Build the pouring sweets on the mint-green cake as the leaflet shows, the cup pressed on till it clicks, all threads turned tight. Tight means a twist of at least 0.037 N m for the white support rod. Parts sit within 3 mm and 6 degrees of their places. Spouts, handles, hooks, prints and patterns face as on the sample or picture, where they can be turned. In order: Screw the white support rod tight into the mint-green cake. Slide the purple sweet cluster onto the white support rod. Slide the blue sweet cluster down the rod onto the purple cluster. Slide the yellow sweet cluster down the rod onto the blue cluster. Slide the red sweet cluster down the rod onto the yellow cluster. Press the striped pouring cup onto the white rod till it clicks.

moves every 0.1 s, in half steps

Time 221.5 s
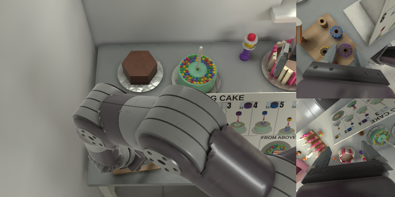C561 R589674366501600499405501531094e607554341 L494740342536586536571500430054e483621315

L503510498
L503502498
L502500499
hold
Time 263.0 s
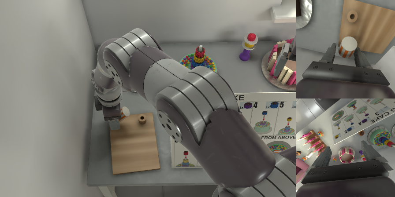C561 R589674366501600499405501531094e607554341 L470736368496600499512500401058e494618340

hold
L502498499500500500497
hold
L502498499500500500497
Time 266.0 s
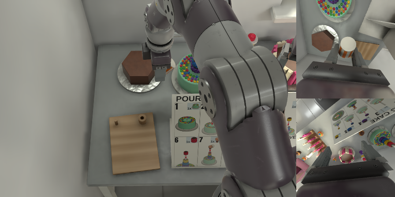C561 R590674366501600499405501531094e607554341 L507704392498600500511500401042e519592350

L589458555
L589456555500500497500
L589458552
L582462550500502497500
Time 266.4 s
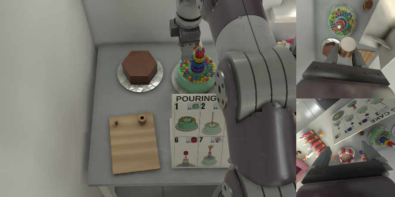C561 R590674366501600499405501531094e607554341 L526696404499600499511500401042e531591353

L573466545
L553480532
L535492519
L517502509
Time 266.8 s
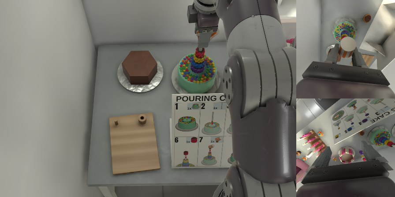C561 R590674366501600499405501531094e607554341 L536692410499600499511499401042e538592355

L504506502502500499500
L499506498
hold
hold
hold
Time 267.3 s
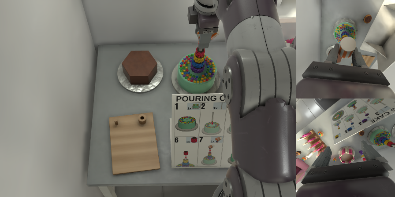C561 R590674366501600499405501531094e607554341 L536694411500600500511500401042e538594355

L500500500500500500496
hold
L500504500502502499500
L500506503
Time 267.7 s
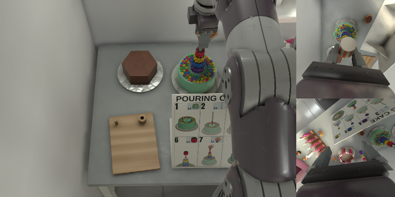C561 R590674366501600499405501531094e607554341 L536695411500600500510500400042e538594355

L500510500
L500514500
L502516499
L502514499
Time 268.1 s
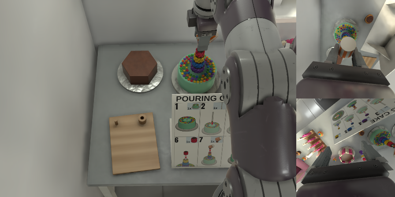C561 R590674366501600499405501531094e607554341 L536698411500600500510500400042e538597356

L502516499
L500516500
L500520497
L500526497
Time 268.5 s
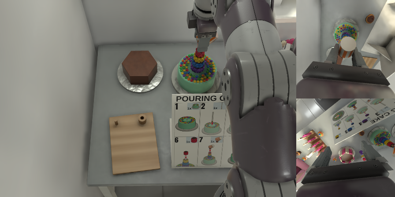C561 R590674366501600499405501531094e607554341 L536699411500600501510501400042e538599357

L500528497
L500530497
hold
hold
L500526497
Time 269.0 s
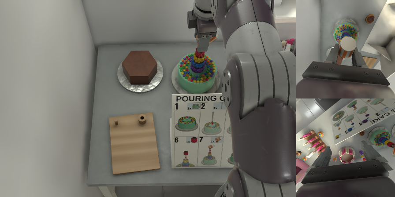C561 R590674365501600499405501531094e607554341 L536699411500600501510501400042e538599357

L500522497
L500512497
L500502497
L500498497
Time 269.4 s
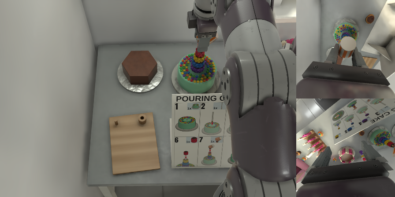C561 R590674366501600499405501531094e607554341 L536699411500600501510501400042e538598356

L500494497
hold
hold
L500494497498500501518
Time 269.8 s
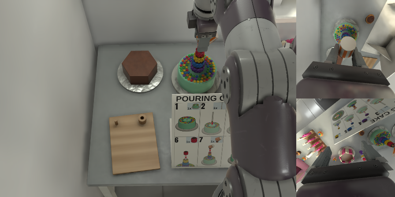C561 R590674366501600499405501531094e607554341 L536699411500600501510501400042e538598356

hold
L500494497499500498500
hold
L500498497
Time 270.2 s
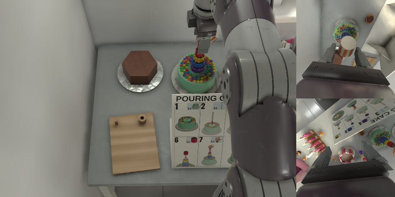C561 R590674366501600499405501531094e607554341 L536698411500600500510500400060e538598356

L500496497
L500486497
L500472497
L500452497
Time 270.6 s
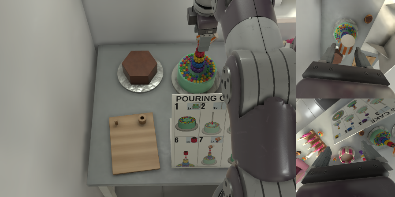C561 R590674366501600499405501531094e607554341 L536695411500600500510500400060e538595356

L500436497
L501428489
L501422479
L501428472
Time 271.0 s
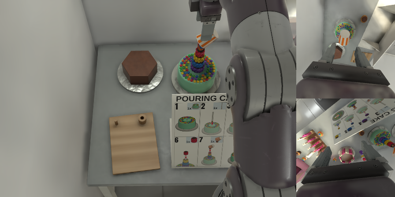C561 R590674366501600499405501531094e607554341 L536679409500600501510501400060e538584351

L501438466
L502456470
L502474480
L501490489
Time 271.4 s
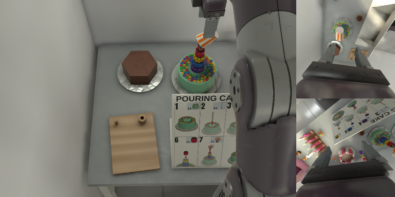C561 R590674366501600499405501531094e607554341 L536671404500600500510500400060e538574346

hold
hold
hold
hold
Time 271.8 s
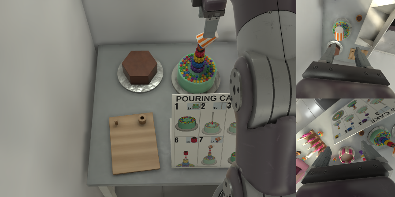C561 R590674366501600499405501531094e607554341 L536671404500600500510500400060e538574346

hold
hold
hold
hold
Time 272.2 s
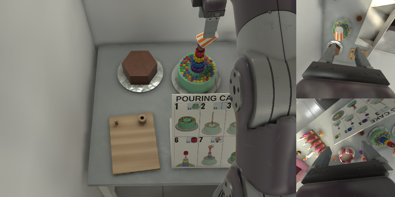C561 R590674366501600499405501531094e607554341 L536671404500600500510500400060e538574346

done
